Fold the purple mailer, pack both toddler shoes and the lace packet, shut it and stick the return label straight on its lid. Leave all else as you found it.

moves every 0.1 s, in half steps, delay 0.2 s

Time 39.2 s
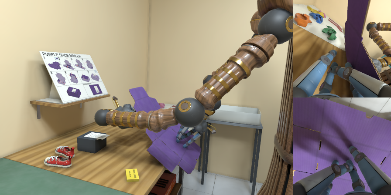C509 R553613562453586519428475435000t500528660i538506691m499533689r467503689e611532647 L486579554555518582522403507000t500472660i532495690m499465690r468495690e535545446

R488512511488500473500m500496499 L510514508487508508500r497503500
R488514511488500475500i498500500m500499500r497499501 L513516506489508509500r492503501
R489514509488500475500i501500500r498500501 L516518508487508508500r494503501
R489514509489500475500i500499500 L518520508485508507500r493502502
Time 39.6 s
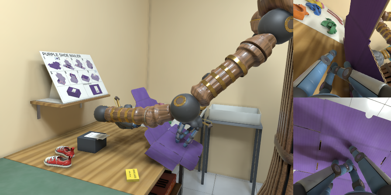C509 R551613562470595512424484437000t500527660i538506691m499533689r468503689e610529649 L487583555560528575528405513000t500472660i532495690m499465690r473496688e532542448

R490516509489502475500i498500499m500499500 L521522507485508507500r496501501
R491516508489502475500 L523522506485508507500r495501501
R491518508489500475500i497500499 L525522507487508508500e493492502
R493518508491502478500t500500499 L525522507487506508500e493492502
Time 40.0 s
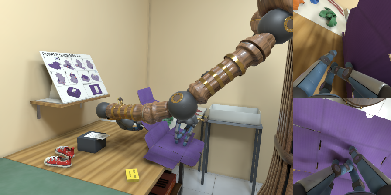C509 R550613563485599506422492438000t500527660i537506691m499534689r468503690e608527649 L490588556562538568534408520000t500472660i532495690m499465690r468497690e531540450

R496516505489506488500i498499499 L525518508487504506500r497501501
R501514504488512498500i501499499 L526510509488502504500
R504514501485514501500i506500501r495501501 L519504506492500504500
R504514499482516502500t500502499i507500501m500499500r494500501 L509500503
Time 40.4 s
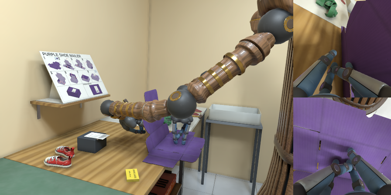C509 R548613563499600499421498439000t500527660i529506689m499534689r470503689e608527649 L495593557564548561540412527000t500472660i532495690m499465690r467497690e530539449

R505516498483522507500r493500501 L515504505495500502500r498501500
R506516496481526513500i507500501r493500502e567532508 L523510508490500505500
R508518494482528515500m500499500 L526512511490502505500r498501500
R507518492486530516500r493500502 L526514511490502505500
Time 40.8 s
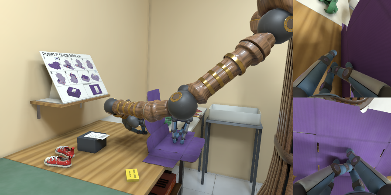C509 R548613564493599490413489451000t500527660i527505689m499535690r470504689e617531652 L498594559563552558542415531000t500472660i532495690m499465690r468497690e531540449

R505520491488530517500 L526514511490500505500
R503520491490530518500r491497502 L524514510490500505500r497500501
R501520490494530519500r492496501 L522508510492500506500
R501522490495528520500r492495501 L523502508494502506500
